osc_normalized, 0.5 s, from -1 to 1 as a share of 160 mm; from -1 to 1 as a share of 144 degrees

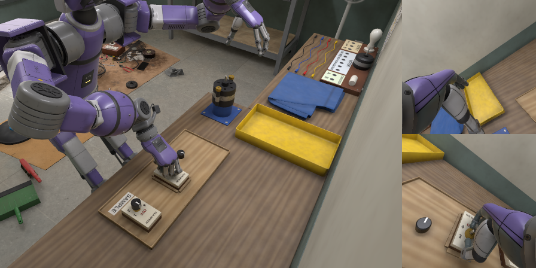R 464 -104 35, -1 0 -100, 99 -13 -1, 14, tips 17 26 106, 17 68 108, 7 44 74, -10 41 66. L 525 251 340, 0 0 -100, -100 0 0, 96, tips 15 12 123, 21 -106 124, 4 -106 125, -13 -107 122. Base. Camera 840 -590 761, -35 65 -67, 86 51 5

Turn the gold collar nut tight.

[0.013, 0.002, 0.004, -0.001, -0.002, 0.207, 0.70, 0.000, 0.000, 0.000, 0.000, 0.000, 0.000, 0.000, 0.000, 0.000, 0.000, 0.000, 0.000, 0.000, 0.000, 0.000, 0.000, 0.000, 0.000, -1.00, 0.000, 0.000, 0.000, 0.000, 0.000, 0.000, 0.000, 0.000, 0.000, 0.000, 0.000, 0.000, 0.000, 0.000, 0.000]
